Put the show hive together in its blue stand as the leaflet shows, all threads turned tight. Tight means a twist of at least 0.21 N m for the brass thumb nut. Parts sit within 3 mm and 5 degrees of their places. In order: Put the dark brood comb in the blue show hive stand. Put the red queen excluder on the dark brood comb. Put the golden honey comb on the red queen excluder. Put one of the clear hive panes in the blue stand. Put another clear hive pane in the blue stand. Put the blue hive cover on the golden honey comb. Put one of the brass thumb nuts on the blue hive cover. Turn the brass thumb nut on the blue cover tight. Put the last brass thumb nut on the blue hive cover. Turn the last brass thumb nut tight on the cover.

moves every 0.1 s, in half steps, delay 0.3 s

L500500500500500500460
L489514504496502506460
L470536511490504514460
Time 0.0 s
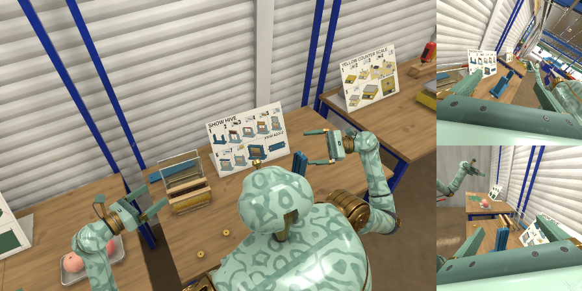C545 R568697438400507505501460592110e630735377 L436672377569507572571472435110e411728298

L449558519487506524475
L435574526483506530500
L429582528480508533500
L429584528479508535500
L427584527479506535500e476450515
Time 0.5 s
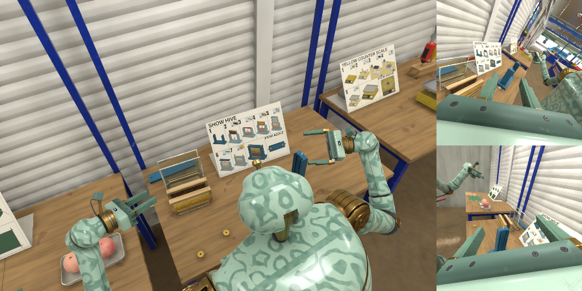C545 R568697438400507505501460592110e630735377 L428681380569521569572477435045e408724295

L424584526479506535500e480456527
L425584528479508535500e483458536
L425584528479506535500
L425582528479506535500
R501498497 L425582528479506535500
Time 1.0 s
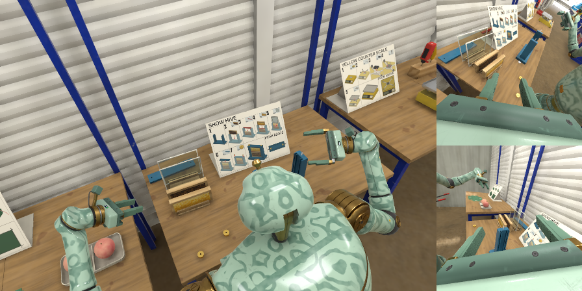C545 R568697438400507505502460592110e630735377 L407705388562555556573487433045e400710297

L429576526481506535500
L435568526484506532500
L448554521486506526500
L461540516489504521500
L476524511493502515500
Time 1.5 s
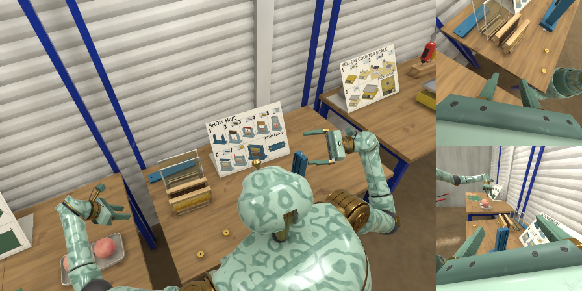C545 R568697437400507505501460592110e630735378 L387727395544581540571496430045e399700311

L491510505
hold
hold
hold
hold
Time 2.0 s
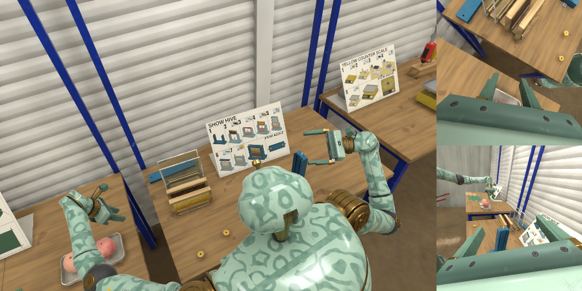C545 R568697437400507505501460592110e630735378 L379734397534588532569500428045e400697320

B500500499
B499500490
B497499475
B496498460
B495498448
B494498438
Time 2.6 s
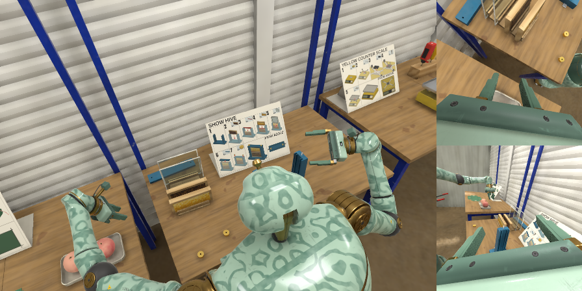C545 R573697436401507508505460592110e633735374 L382735403535588531567500425045e401697324

B493497433
B493497432
R502500499 B493498435
B494498442
B496498453
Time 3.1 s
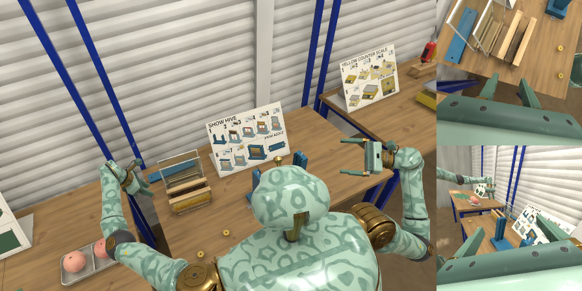C545 R604697421405507531526460588110e647735347 L411734433541588522548500412045e411697352

B497499467
B498499483
hold
hold
hold
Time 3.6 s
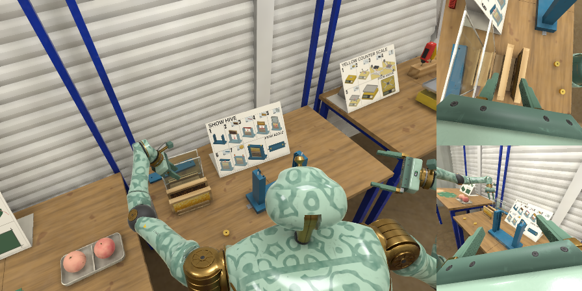C545 R622697408411507545539460583110e653735329 L433734449544589516534500406045e420697368

hold
hold
L510522503
L518548508
L523564511500498500500
L526572512
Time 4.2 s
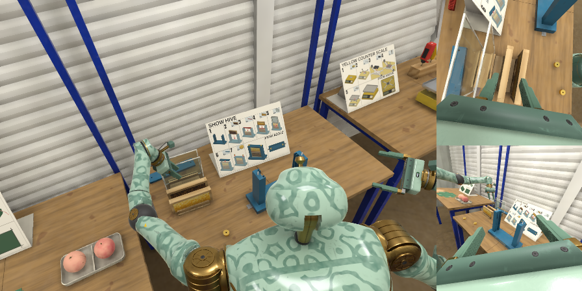C545 R622697408411507545539460583110e653735328 L433734449544589516534500406045e420697369

L526574512500498500500
L527572509500498500500
L522562507
L515552505502498499500
L510542503
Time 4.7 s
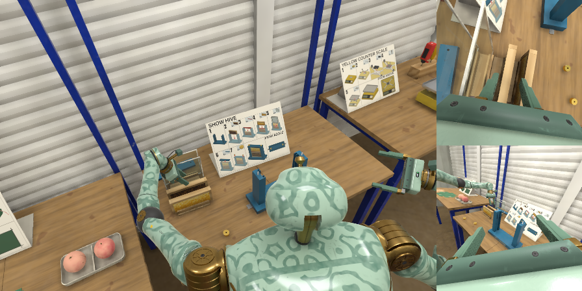C545 R622697408411507545539460583110e653735328 L439751452544588516535500406045e425705371

L505532502
L503518501
hold
hold
hold
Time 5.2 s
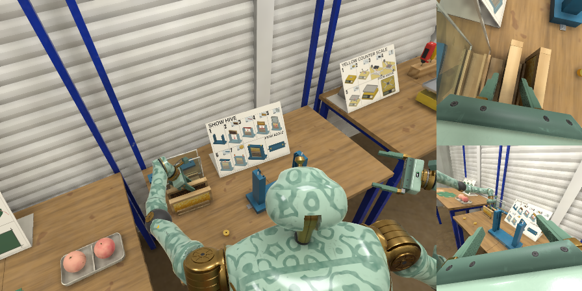C545 R622697408411507545539460583110e653735328 L443765453544588517536500407045e430711373

hold
hold
L502496499
hold
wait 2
L500500500500500500460
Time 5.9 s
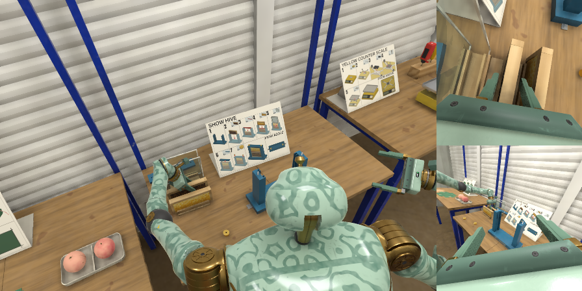C545 R622697408411507545539460583110e653735328 L443766454544588517536500407045e430711373

L500500500500500500460
L500498500500500500476
hold
L499488498
L499472498
L499450498
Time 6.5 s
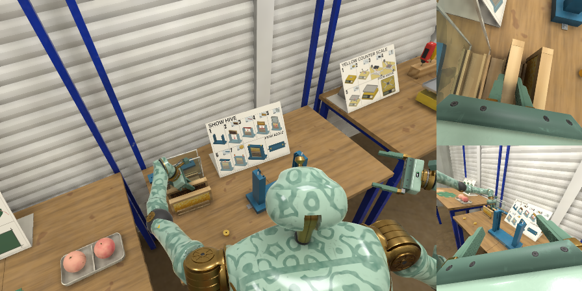C545 R622697408411507545539460583110e653735328 L443766454544588517536500407024e430711373

L500430500
L500422500
L499426498e488474502
L500436500e495480504
L500450500
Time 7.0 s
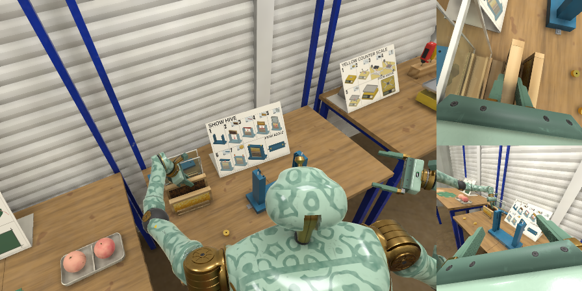C545 R622697408411507545539460583110e653735328 L443754454544588517536500407024e426705372

L502466499
hold
hold
hold
L499498498
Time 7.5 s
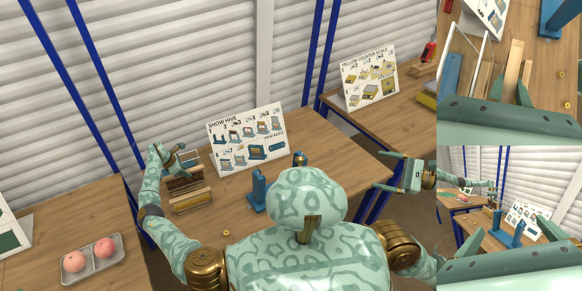C545 R622697408411507545539460583110e653735328 L443741454544588517536500407024e425702372

L504496499
L523484500
L549472499
L571460497
L584454497500498500500
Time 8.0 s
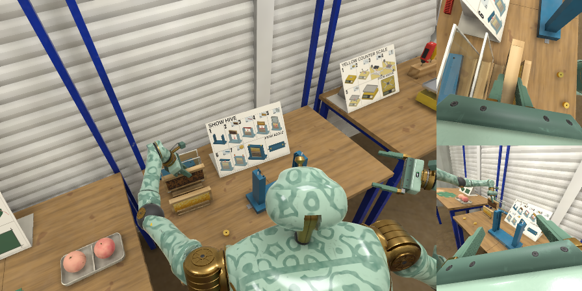C545 R622697408411507545539460583110e653735328 L444740454544588517536500407024e425702372

L591450498
L591450498500498500500
L591450498
L593452498
L593454498500498500500e542494532
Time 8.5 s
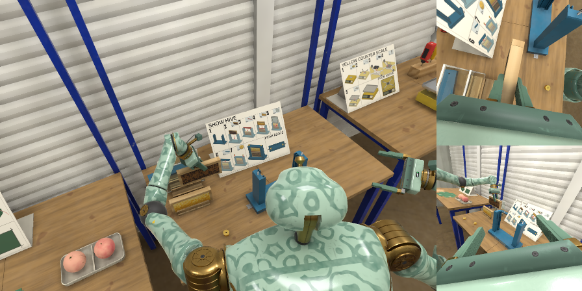C545 R622697408411507545539460583110e653735328 L468728454543588518537500407024e429700376

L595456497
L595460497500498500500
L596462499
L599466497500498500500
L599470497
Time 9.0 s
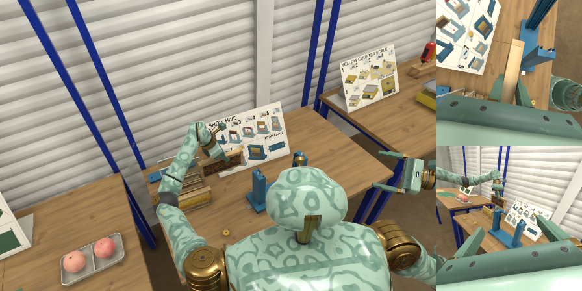C545 R622697408411507545539460583110e653735328 L491717453543588518539500408024e437698383

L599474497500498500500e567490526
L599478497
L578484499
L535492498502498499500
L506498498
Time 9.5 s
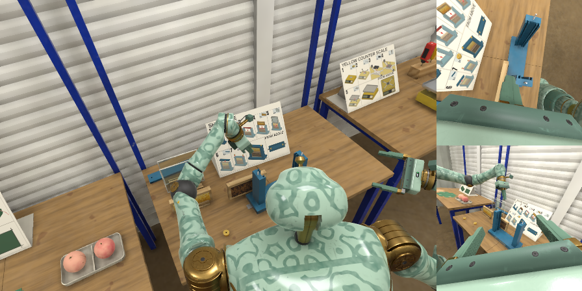C545 R622697408411507545539460583110e653735328 L518709453542589519541500409000e453694391

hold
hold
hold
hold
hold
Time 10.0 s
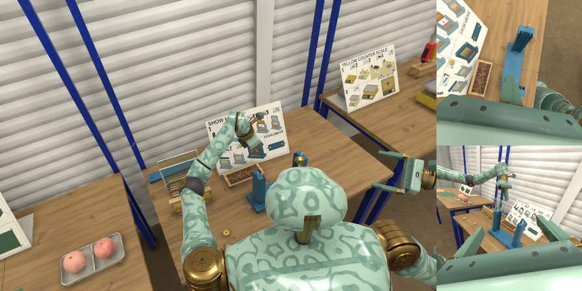C545 R622697408411507545539460583110e653735328 L526708453542588520541500409000e460692393

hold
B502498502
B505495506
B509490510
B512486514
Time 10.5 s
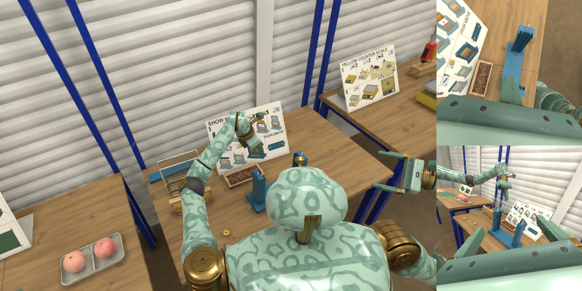C545 R622697408411507545539460583110e653735328 L526708453542588520541500409000e460692393

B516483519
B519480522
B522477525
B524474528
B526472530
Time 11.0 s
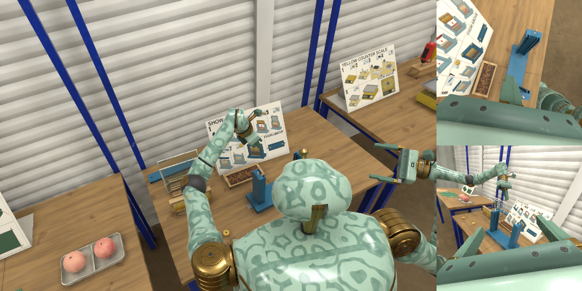C545 R622697419409507540534460585110e658735339 L524708459541588522546501411000e462692396

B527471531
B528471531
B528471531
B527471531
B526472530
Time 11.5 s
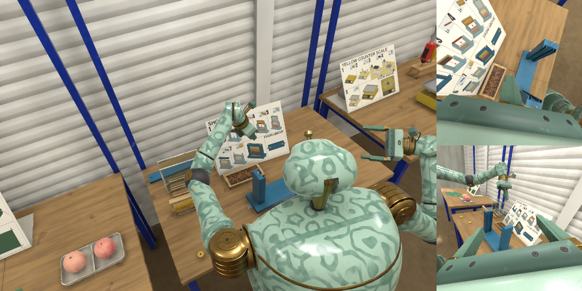C545 R622697444405507530525460588110e665735367 L520708473539588526556500417000e465692402

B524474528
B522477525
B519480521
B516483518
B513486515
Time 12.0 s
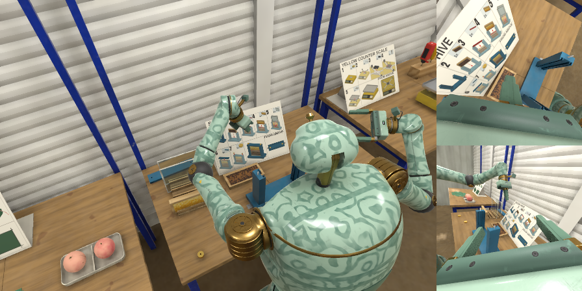C545 R618697471402507518514460591110e671735403 L514708487535588531565500424000e467692411

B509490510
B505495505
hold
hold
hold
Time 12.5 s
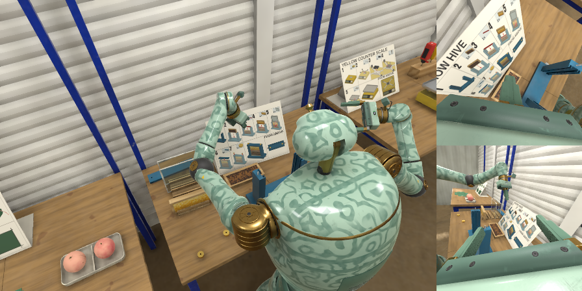C545 R616697481401507513510460591110e672735415 L511708493534588532569500427000e468692414

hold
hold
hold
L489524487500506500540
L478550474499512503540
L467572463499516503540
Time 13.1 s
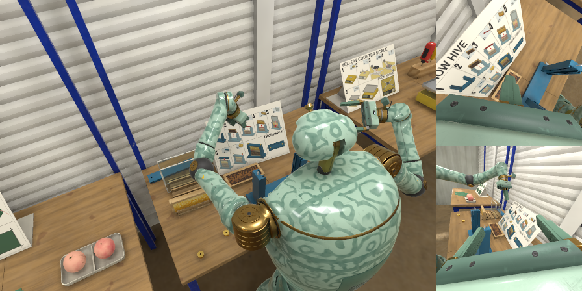C545 R616697481401507513509460591110e672735416 L511708492534588532569500427000e468692414

L462584456499518503540
L460590455499520503540
L460590455496522501530e473550455
L459590453496522501500e477546455
L460588455497520503500e479540454
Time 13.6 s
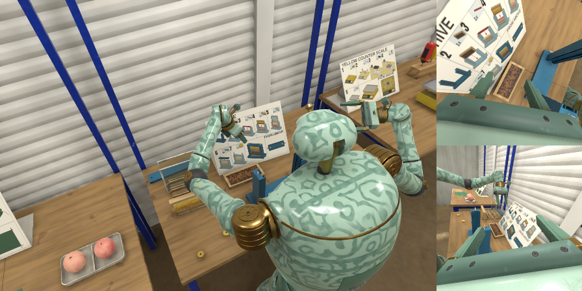C545 R616697481401507513509460591110e672735416 L504723485535589528560501420080e461701407

L464578460499518503500
L470570464499516503500
L477554472499512503500
L482540479498508501500
L489520487498504501500
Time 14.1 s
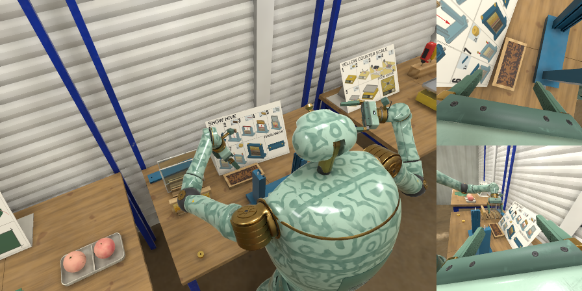C545 R616697481401507513509460591110e672735416 L493747473538591519544501410110e454713395

hold
hold
L508520505
L514544510
L520562514
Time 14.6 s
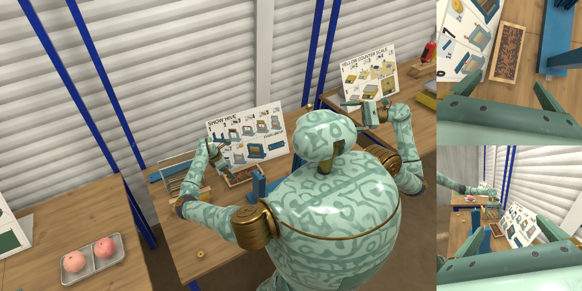C545 R616697481401507513509460591110e672735416 L489756469538591515537500407110e453716390

L521568516500498500500
L518566513
L515558507
L513546506e524526502
L508538504
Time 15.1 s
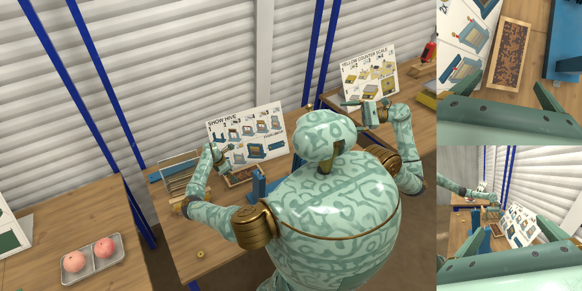C545 R616697481401507513510460591110e672735416 L493769472538591515538499407110e458721393

L508532504
L505528502
L504516500
L501506497
hold
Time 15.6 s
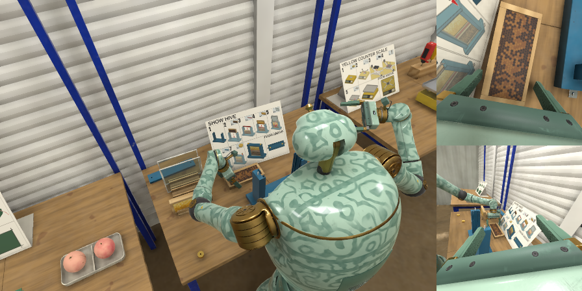C545 R616697481401507513510460591110e672735416 L496782474538591515538500407110e465727394

hold
hold
hold
L500498500500500500460
L500498500500500500460
L500498500500500500460
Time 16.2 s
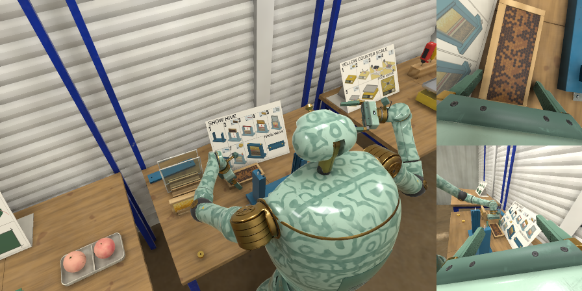C545 R616697481401507513510460591110e672735416 L496784474538591515538500407110e465727394

L500500500500500500490
L501488497500500500490
L500468496500500500490
L502450493
L504442492
L502448493
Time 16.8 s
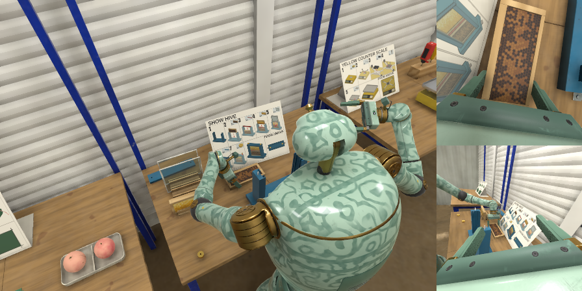C545 R616697481401507513510460591110e672735416 L496783474537591515538500407090e465727394

L502458495
L501472497
hold
hold
hold
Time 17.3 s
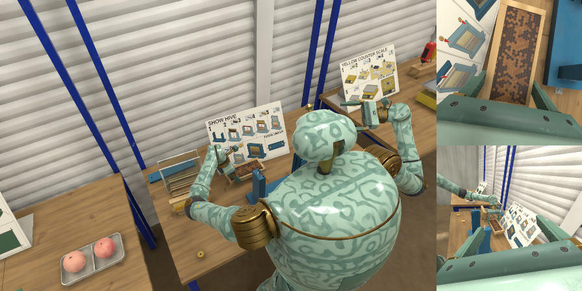C545 R616697481401507513510460591110e672735416 L497770472537592515538500407090e460722393

R471492498494492500460 L509482501515504499500
R441486496487486500460 L518464502528508500500
R417480494482480502460 L520452503537510501500e489520464
R404476493477476502468 L525446504543512501500
R398474491477476500500 L529440504548514502500
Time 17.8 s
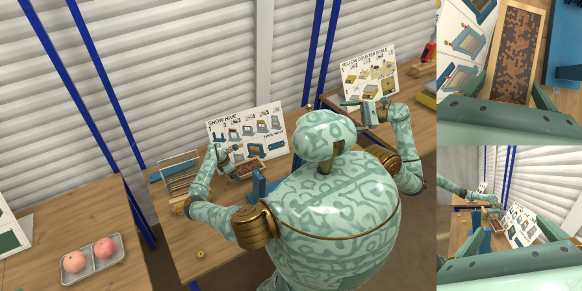C545 R612696481401507509506463593092e672734420 L498766472537590521536507407090e458723390

R399474486478476498500e473482576 L532438505548516502500
R401474479480476492500e467476578 L531436503549516501500
R401474475480478486500e465468579 L533436503550516503500
R403474468482480481500e462462580 L533434503550514503500
R405474463483480478500e451458582 L533434503549514501500
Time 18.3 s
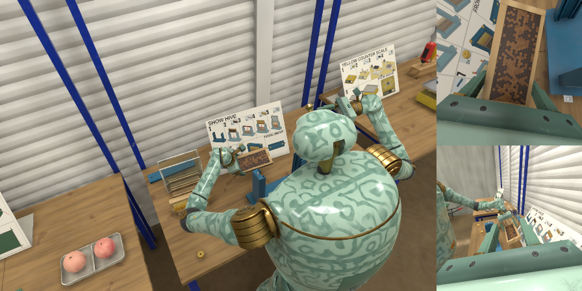C545 R588690479401507487486481597045e667730435 L505753474539578548525542412090e455727382

R406478460486482473500e440454580 L532434501549516501500
R409480455490486467500e431448579 L532432501549516501500
R411484450494492460500e426438576 L533432498549516501500
R415490448500498453500e418424571 L533434498548514502500
R424496451505506449500e416414561 L531436497546514502500
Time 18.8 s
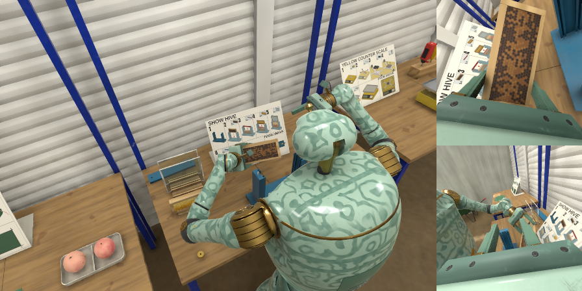C545 R561684470409521465464502593045e655720457 L514735474546551573511578438090e456733375

R438502459510512447500e418408550 L530440495544514503500
R454508474516520451500 L526446495539512503500
R467510491519528454500 L524452495534510500500
R487512511519536459500 L522462496528508500500
R504512528519540465500 L516470496522506501500
